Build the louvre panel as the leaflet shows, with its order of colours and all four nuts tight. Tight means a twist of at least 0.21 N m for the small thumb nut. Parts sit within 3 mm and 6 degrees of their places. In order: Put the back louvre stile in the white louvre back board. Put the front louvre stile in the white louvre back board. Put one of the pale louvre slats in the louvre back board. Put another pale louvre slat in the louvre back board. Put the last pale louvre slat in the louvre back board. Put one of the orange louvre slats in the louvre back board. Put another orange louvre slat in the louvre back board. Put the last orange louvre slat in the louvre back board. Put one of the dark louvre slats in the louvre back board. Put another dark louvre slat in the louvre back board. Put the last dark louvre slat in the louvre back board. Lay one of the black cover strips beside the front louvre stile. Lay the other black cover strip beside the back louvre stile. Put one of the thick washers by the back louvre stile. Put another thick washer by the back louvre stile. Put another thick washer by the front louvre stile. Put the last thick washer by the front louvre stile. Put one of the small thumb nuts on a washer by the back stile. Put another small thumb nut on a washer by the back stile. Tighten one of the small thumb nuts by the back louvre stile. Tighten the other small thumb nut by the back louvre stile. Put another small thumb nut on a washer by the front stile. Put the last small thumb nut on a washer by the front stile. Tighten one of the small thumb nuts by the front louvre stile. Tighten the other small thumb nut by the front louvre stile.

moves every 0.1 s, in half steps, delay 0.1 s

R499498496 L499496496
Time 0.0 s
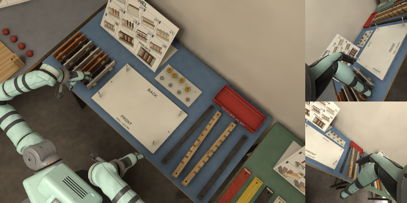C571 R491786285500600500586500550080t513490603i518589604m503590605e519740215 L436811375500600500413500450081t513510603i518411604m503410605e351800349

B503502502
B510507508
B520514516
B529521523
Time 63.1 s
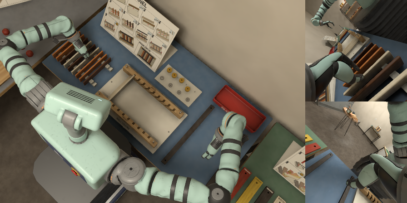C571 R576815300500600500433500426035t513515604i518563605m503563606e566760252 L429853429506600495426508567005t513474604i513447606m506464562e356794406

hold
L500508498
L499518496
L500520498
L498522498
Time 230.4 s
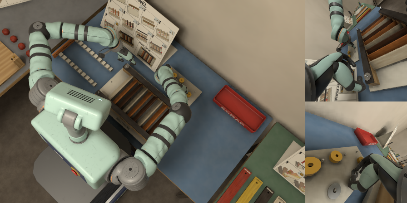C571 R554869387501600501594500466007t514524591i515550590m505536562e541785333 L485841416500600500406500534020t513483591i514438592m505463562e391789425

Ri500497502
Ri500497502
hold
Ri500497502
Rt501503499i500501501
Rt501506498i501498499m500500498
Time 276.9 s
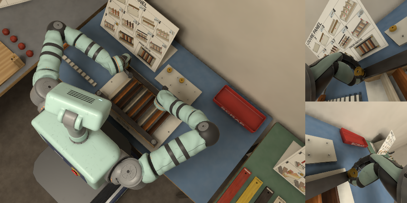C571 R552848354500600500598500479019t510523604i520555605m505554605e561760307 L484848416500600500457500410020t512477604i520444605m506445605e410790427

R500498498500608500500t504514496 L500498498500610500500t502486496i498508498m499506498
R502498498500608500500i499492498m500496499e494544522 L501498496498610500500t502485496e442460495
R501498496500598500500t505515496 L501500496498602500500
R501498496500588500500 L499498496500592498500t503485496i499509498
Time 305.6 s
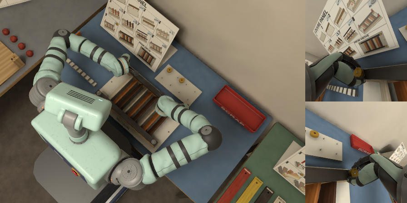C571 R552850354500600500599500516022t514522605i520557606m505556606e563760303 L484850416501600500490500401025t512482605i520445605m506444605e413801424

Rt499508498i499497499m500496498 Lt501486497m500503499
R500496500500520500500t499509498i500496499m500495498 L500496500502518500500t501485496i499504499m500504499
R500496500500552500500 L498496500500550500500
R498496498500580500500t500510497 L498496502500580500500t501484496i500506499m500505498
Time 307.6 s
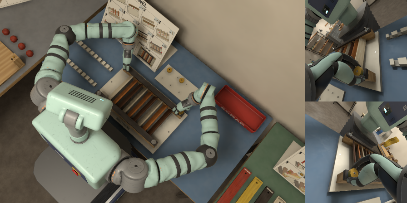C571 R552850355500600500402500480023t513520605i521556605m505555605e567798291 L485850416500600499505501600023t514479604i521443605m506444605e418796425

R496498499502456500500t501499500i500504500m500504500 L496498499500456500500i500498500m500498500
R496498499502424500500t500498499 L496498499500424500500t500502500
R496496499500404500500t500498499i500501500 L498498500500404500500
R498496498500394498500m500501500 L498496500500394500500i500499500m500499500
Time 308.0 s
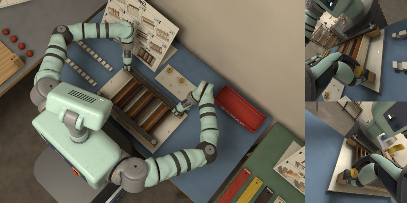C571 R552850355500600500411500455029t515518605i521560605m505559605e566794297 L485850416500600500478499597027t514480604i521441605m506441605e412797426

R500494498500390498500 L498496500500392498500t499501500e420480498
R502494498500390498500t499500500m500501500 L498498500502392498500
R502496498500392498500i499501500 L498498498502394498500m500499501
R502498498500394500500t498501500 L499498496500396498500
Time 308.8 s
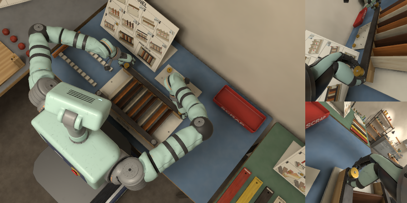C571 R552850355500600500549500413030t513518604i520561605m505561605e559771314 L484850416498600499403498475029t513482604i520440605m506440605e390793424

R502496498500394500500 L502496498504390497500
R501498496500396500500t500502500i500498500m500497499e515474464 L501494496504392499500t500497500i500502500m500503500
R499498496500404500500t500504500i500496500m500495500 L502494498502402502500t500495500i500504500m500506500
R500496498502420500500 L502494498502418502500i500504500
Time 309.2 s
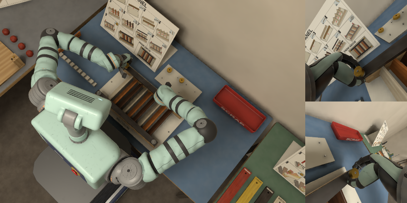C571 R552850355500600499597500477029t513518604i520561605m505560605e560764309 L484850417501600499453499412029t513481604i520439605m506440606e403801424

R500496498502454500500t500504500i500496500m500496500 L502494498504452501500t500501500i500504500
Rt500501500i500499500m500499499 Lt501496499i500501500m500501499
Rt500506498i500497499m500497498 Lt502490498i500502499m500503498
Rt501512497i499495499m500495498 L498498500t502483495i499504498m499506497
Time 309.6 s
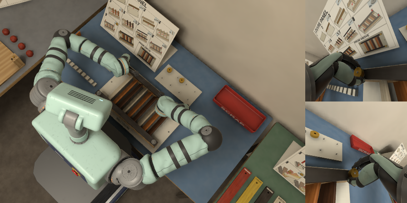C571 R552850354500600500599499516023t513521604i520557605m505557605e563761303 L484850416501600500490500401024t511481605i520444605m506445606e414802424

Rt501514496i499493498m500493497 Lt502482495i499505498
Rt501514496i499492498m500491497 Lt502482495i499505499m500506498
R498498498500516500500 L500496502500512500500m500506498
R498496498500546500500 L498498502500534500500
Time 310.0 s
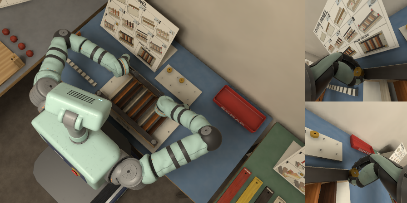C571 R552850354500600500599500515020t513524604i520557605m505557605e563761303 L484850416500600500490500401020t511479604i519446604m505446604e414802424

R500496500500574500500 L498498502500560500500
R498498500500596500500 L498498500500588500500i500504499
R498496498500606500500 L498498500500604500500
R498496498500608500500 L500498500500610500500
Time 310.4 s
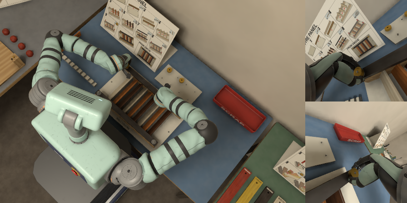C571 R552850355500600500593500463020t512524604i521556605m505556605e560765310 L484850416500600499448499414020t513479604i519445604m505447604e402803424

R498498498500608500500 L500498500500610498500
R498498498500606500500e501548506 L498498498500610498500
R498496498500604500500 L498498500500608498500t499484496i499506499
R500498498500604500500t502513496i498492498m500495498 L500498500500604498500
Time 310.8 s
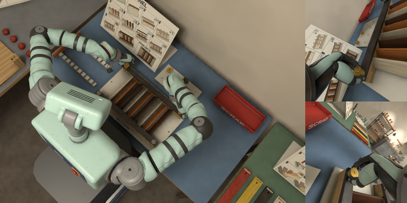C571 R552850355500600500535500406019t512524604i521557605m505555604e559773314 L484850416498600500402498481019t513477604i520444605m505446604e390795424

R499498496500596500500t501507498i499495499m500497499 L500496500500604498500
R499496496502582500500t500501500i500499500m500501500 L500496500498606498500t498487496i499508498
R499498496502560500500t500499500i500502500 L500496498498598498500t499493498i500505499m500504499
R499498496500528500500i500503500m500503500 L500496498500578498500t499500500i500501500m500501500
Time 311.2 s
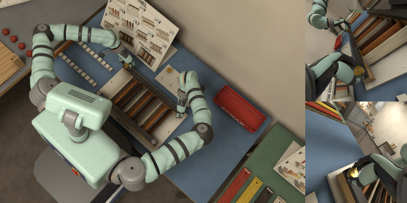C571 R551850355500600499470499405019t512523604i520556605m505554604e561782310 L484850417499600501413499549019t514476604i519443605m505446605e395794425

Rt501499500i500503500m500503500 L500498498500552498500t500501500i500499500m500499500
R499498496502500500500t501498500i500503500m500504500 L497498496500524500500t500502500m500498500
R499498496502486500500t502494500i500506500m500507501 Lt500502500i500499500m500497500
R498496498500456500500t502492500i500505500m500507501 Lt500503500i500498500m500497500
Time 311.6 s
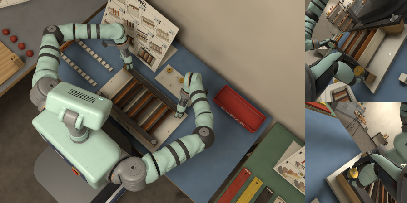C571 R552850355500600500451500413024t511521604i520559605m505557604e562784308 L485850417501600500447501585022t513478604i520441606m505445605e404797425

R498496498500428500500 L498498498500488500500t500507500i500493500m500492500
R500496498500406500500t500497500 L498498500500466500500i500494500m500492500
R500496498500396500500 L500496500500442500500i500497499
R497496496500394498500e492464510 L498498498500414500500m500498500
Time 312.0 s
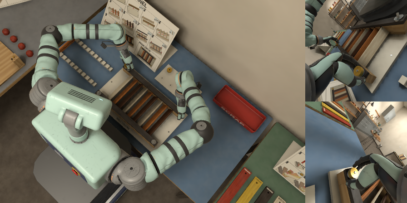C571 R552850355500600500500500400038t513513604i520564605m505564605e560777313 L485850417500600500438500579034t513483604i520436606m505438605e401797425

R499496496502392498500 L498498498502398502500
R502496498500394500500 L499498496502396500500
R502498498500398500500 L501498496500398498500
R502498500500400500500 L501498496500398498500i500499501
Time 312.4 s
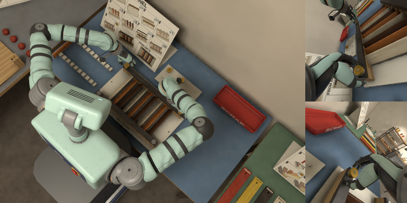C571 R552850354500600500574500433038t513514604i520564605m505564605e559768313 L484850417499600501402499518037t513485604i520436605m505435605e391791425

R502498498500402500500t500504500i500496500m500496500 L502498498502396498500
R499498496500414502500t500509500i500491500m500495500 L502494498502394498500
R499496496500436502500t500510500i500495500 L502494498502392500500
R499498496500466500500t500504500i499495500m500495500 L502496498502390500500
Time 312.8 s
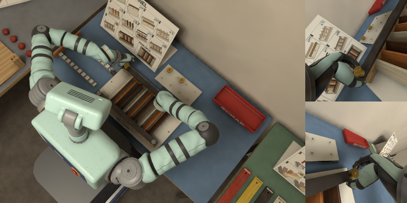C571 R552850355500600500600500500032t513516604i521561605m505562605e562762306 L484850417500600499418499443038t513486604i520435606m505435605e394796425

R500498498t500502500i499500500m500495500 L500496498504398501500t500496500i500505500m500503500
Rt500498500m501500500 L500496498504420501500t500495500i500506500m500509500
Rt501504499i500497499m500499499 L500496498504446501500i500506499m500505500
Rt501508498i500496499m500498498 L500496498502472502500t499496500i500506500m500505500
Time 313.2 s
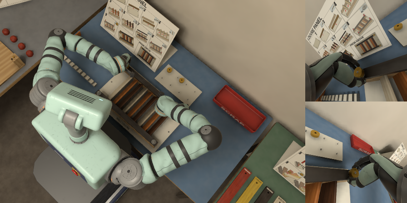C571 R552850354500600499599500516024t513521604i520558605m505558605e563761303 L484850417501600499478500402032t513483604i520439606m505438605e410801425

Lt499500500i500501500m501500500
Rt500508498i499495499m500496499 Lt500495499i500502499m500502499
Rt500508498 Lt501490498i500504499m500504499
Ri499494499m500495499 Lt502484496i499507498m500506498
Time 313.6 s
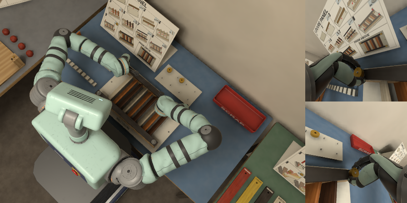C571 R552850354500600500599500515021t513523603i520557605m505558604e563761303 L484850417501600500490500400027t512482604i520443605m505442605e414801425

Rt500509498
Lt502484496i499506498m500506498
Rt501514496i499492498m500493498 Lt502479494i499509498m500508498
Rt501518494i499489497m500491497 Lt503475492i499511497m499509497
R500496498500510500500t501519494m499490497 L498496500500510500500t503474491i499511497m499510497
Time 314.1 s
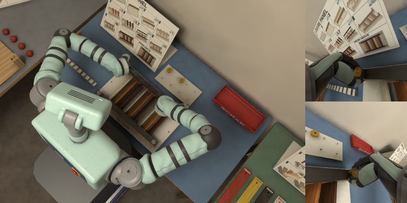C571 R552850354500600500599500515020t513524604i520557605m506557605e563761303 L484850416500600500490500400020t512479604i519446605m505447604e414801424

R500496498500534500500t501520493i498488496m499489496 L498496500500532500500t503473490i499512496m499510496
R500496498500558500500t502521493 L498496500500554500500
R498498498500574500500t502523492i498488497m500489496e488524533 L498496500500572500500
R498496498500582500500t502525490i498488496 L500498500500584500500
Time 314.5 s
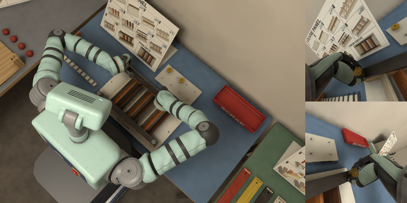C571 R552850355500600500600500491019t513524604i520555605m505556605e561762307 L484850416500600500468500405019t514479604i521446605m504448604e408802424

R497496496500584500500i498487496m500488495 L500498500502588500500
R497498496500584498500 L500496500502588498500t498474490
R499498496500584498500 L500496500500588498500
R497496496500580500500e500536508 L498496500500582498500
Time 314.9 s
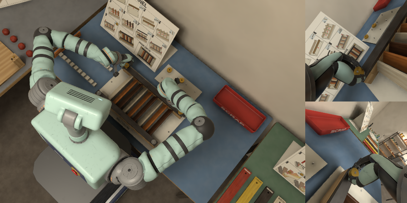C571 R552850355500600500568500427019t513525604i520556605m506556605e559768313 L484850416499600500413499451018t517478604i521447605m504448604e394798424

R497498496500572500500 L500496500500570498500t496475491
R497498495500554500500 L500496500500554498500
R497496495502526500500 L500496500502528498500t493475491i497513496m501508497
hold
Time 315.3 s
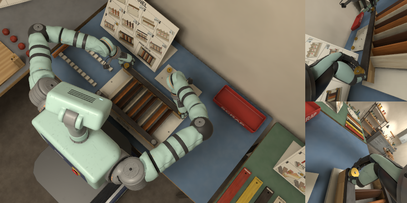C571 R552850355500600500527500404019t512524604i520555605m506556605e559774314 L485850417500600500400500495017t519477604i521446605m504449604e389792424

R495496495500500500500
L498496500t490475490
R495496497500502500500 L498496500500508500500
R495496497500510500500 L498498500500520500500
R495496495500516500500 L498496500500530500500t489475490
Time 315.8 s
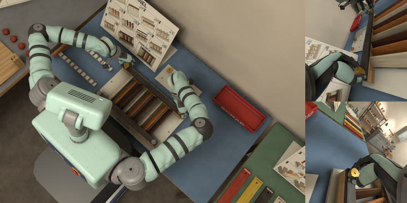C571 R552850355500600500525500403019t512524604i520555605m506556605e559775314 L485850416500600500400500498018t519477604i520446605m505448604e389792424

R495496497500516500500 L498496500500534500500
R495496497500514500500t504525490 L498496500502530500500t487476490e511494504
hold
L498496500500506498500
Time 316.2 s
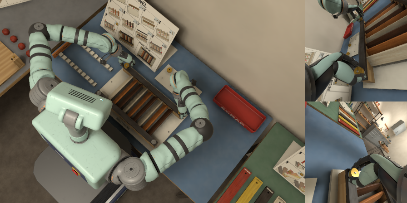C571 R552850355500600500513500401019t512524604i520555605m506556605e559776314 L485850416500600500402500519017t519477604i519446605m504448604e390790425

hold
hold
R495496497500508502500
R495496497500516502500
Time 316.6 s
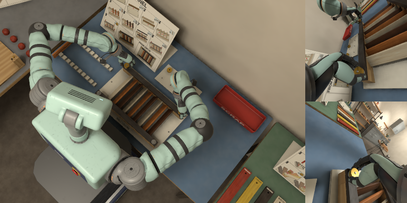C571 R552850355500600500512500401019t512524604i520555605m506556605e559776314 L485850416501600499402501521018t519477604i519446605m504448604e390790425

R495496497500518500500
R493496497500516500500t505525490
R493496497500510500500
hold
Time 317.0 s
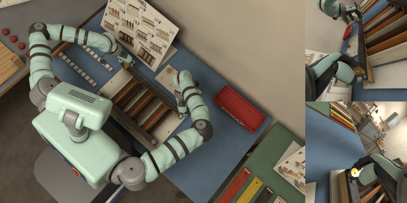C571 R552850355500600500499500400019t512524604i520555605m506556605e560778313 L485850416501600499402501521018t519477604i519446605m504448605e390790425

hold
R495496497500506500500
R495496497500514500500
R495496497502518500500
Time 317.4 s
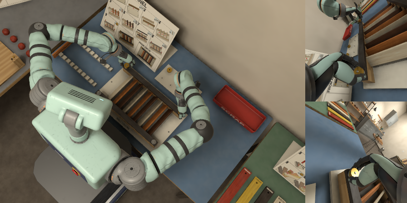C571 R552850355500600499496499400019t512524604i520555605m506556605e560778313 L485850416501600499402501521018t519477604i519446605m504448605e390790425

R493496497502516500500
R493496497500510500500
Rt506525490
hold
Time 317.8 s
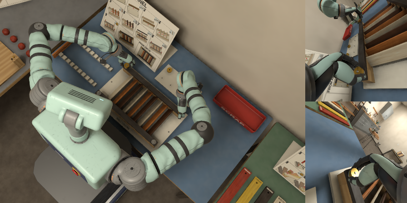C571 R552850355500600500484500401019t512524604i520555605m506556605e560779312 L485850416501600499402501521018t519477604i519446605m504448604e390790425

hold
R495496497500508500500
R495496497500514500500
R495496497500518500500
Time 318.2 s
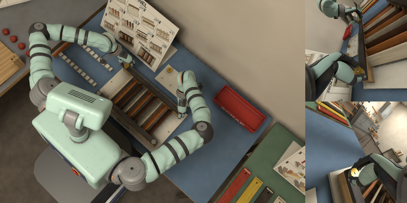C571 R552850355500600500482500402019t513524604i520555605m506556605e560780312 L485850416501600499402501521018t519477604i519446605m504448605e390790425

R495496497500518500500
hold
hold
R493496497502508500500
